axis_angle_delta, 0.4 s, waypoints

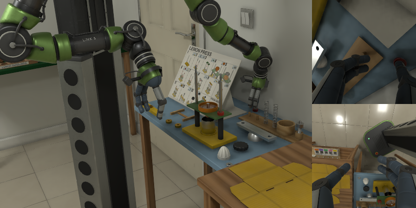R 220 -160 280, 0 0 -100, -91 42 0, 60, tips 0 -39 145, 12 37 146, -12 38 147. L 367 508 50, -13 -35 -93, -5 94 -34, 58, tips 0 79 144, 12 4 138, -12 4 138. Base. Camera 764 -1101 732, -45 81 -37, 88 47 -7

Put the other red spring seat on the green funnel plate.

right position: 0.0 0.0 0.0; rotation: 0.80 -0.54 0.25 0.4; gripper: 6.0; thumb: 0.0 -0.1 0.0; index: 0.0 0.0 0.0; middle: 0.0 0.0 0.0
left position: 0.3 0.1 1.9; rotation: 0.51 -0.35 0.78 2.2; gripper: 7.1; thumb: 0.0 -1.7 0.2; index: 0.0 -3.0 -0.7; middle: 0.0 -3.0 -0.7
base: 0.0 0.0 0.0
